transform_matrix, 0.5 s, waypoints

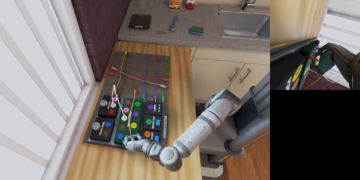R 494 260 957, 30 -79 -54, 94 34 3, 0, tips 13 30 89, 15 48 92, 5 38 53. Base. Camera 436 521 1623, 9 -61 -79, -99 -14 -1
matrix: -0.161 0.940 0.302 0.494 0.517 0.341 -0.785 0.260 -0.841 0.029 -0.540 0.957; gripper: 0.000; thumb: 0.013 0.030 0.089; index: 0.015 0.048 0.092; middle: 0.005 0.038 0.053
base: 0.000 0.000 0.000

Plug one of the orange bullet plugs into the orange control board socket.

matrix: -0.171 0.940 0.296 0.492 0.512 0.342 -0.788 0.265 -0.842 0.017 -0.539 0.961; gripper: 0.005; thumb: 0.013 0.026 0.090; index: 0.015 0.051 0.092
base: 0.000 -0.001 0.000
